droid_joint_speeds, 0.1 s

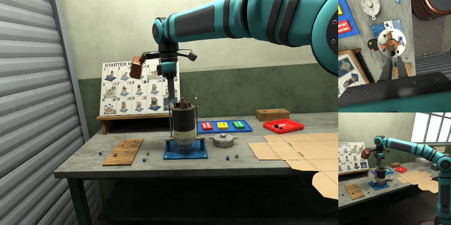R joints -6 9 79 0 92 -58, 742 73 238, 0 0 -100, -90 44 0, 15. Camera 61 352 385, 90 -35 -28, -38 -92 -8

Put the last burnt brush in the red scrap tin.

[0.01, 0.00, 0.08, 0.00, -0.07, 0.08, 0.87]
